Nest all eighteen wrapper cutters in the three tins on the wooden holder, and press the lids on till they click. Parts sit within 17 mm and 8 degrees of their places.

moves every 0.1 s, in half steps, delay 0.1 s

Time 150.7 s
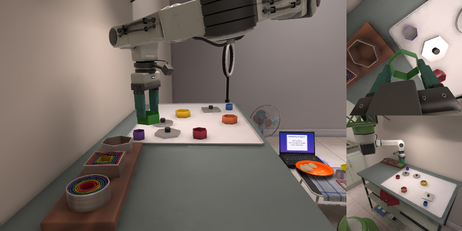C514 R474546435500600500546500589067e525481370

R431502425500506503500e503490495
R439506434500506503500
R454512447500504500500
R470518465500504500500
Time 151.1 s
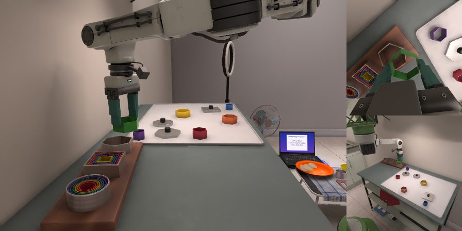C514 R460547420500600500550500587067e525480370

R484516482498502501500
R495508494
hold
hold
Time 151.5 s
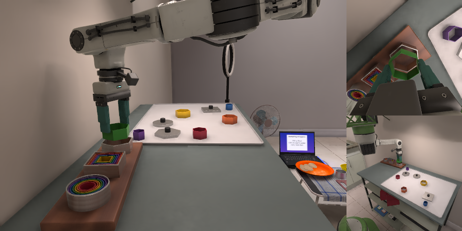C514 R457550416500600500550500586067e525481371

hold
R501508502500502500500
R501516502
R501522502
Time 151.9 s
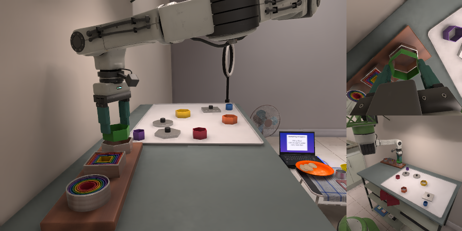C514 R457552416500600500551500586067e525482371

R500522500
R500522500
R498520501
R500518500
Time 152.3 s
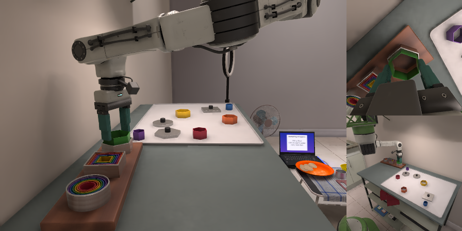C514 R457556417500600500551500586067e525485372

R500514500
R502508499
hold
hold
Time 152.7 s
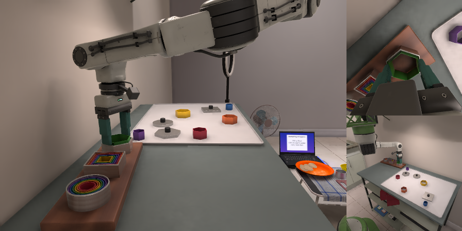C514 R457559417500600500551500586067e525486372

hold
R500498500500500500509
hold
hold
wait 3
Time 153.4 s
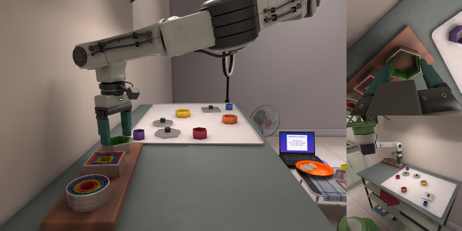C514 R457559417500600500551500586076e525486372

R501488504
R504466507e496476495
R512454526
R525460553500498500500
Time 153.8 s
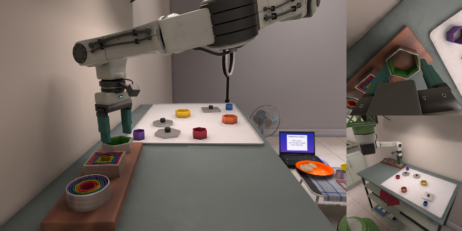C514 R457554418500600500551500586076e525483371

R536476577500496500500
R542490591500494500500e479502521
R546500598502494499500e474504528
R546500601502492499500
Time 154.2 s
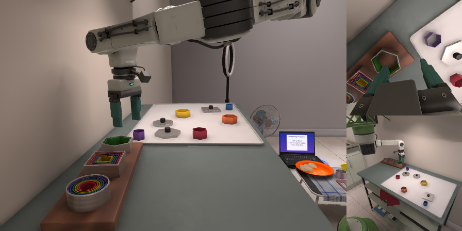C514 R465550435499600500548501587076e521482375

R545500599500492500500
R546500598500494500500
R546500598500494500500e463510551
R546500598502492499500e463508554
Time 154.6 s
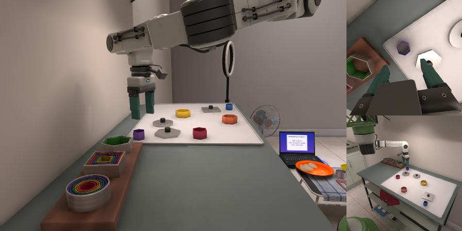C514 R475550456499600500544500590076e513485385

R546500598500492500500e462510563
R546500598500494500500e463512567
R545500599500494500500e464512574
R546500598502494499500e467512577
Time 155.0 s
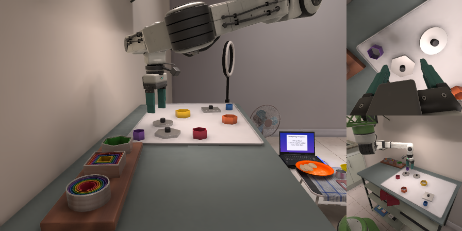C514 R485550477499600500539501592076e505487399

R546500598502494499500e471514582
R546500598500492500500e473512588
R546500598500492500500e477510592
R546500598500494500500e481508594
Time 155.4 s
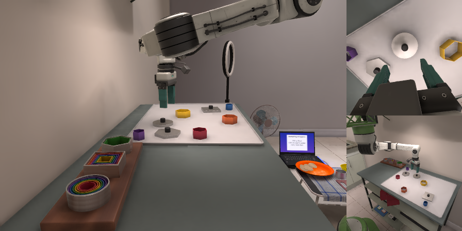C514 R495550498500600500534500594076e500490418

R545502596500494500500e487510594
R545504596501492502500e492510597
R541516589501492502500e500514588
R534532572502494499500e507520574
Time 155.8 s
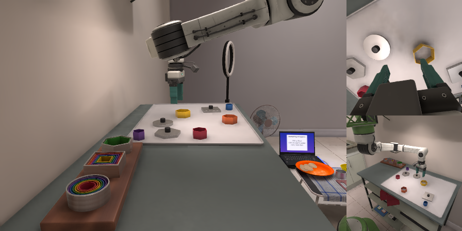C514 R504551518500600500529500596076e498492438

R521542548502496499500
R511542525
R505528509501498502500
R501514502
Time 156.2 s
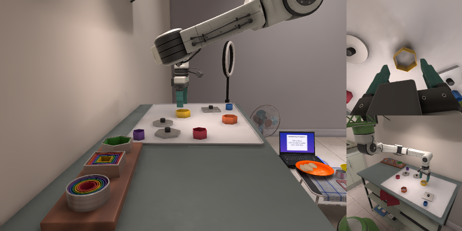C514 R508560527500600500526500597076e500496445

hold
hold
hold
R500510500
R501522502
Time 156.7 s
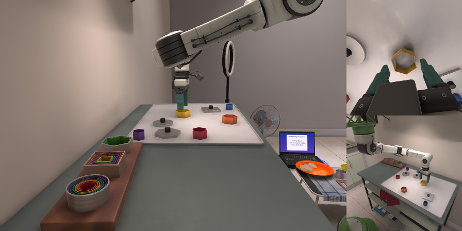C514 R508561527500600500526500597076e500497445

R503524500
R502516499
R500508500
R500502500
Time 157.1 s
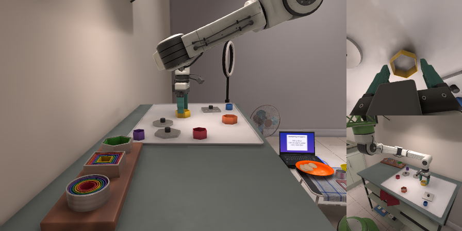C514 R508565527500600500526500597076e501499445

hold
hold
R500500500500500500482
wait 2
R500498500
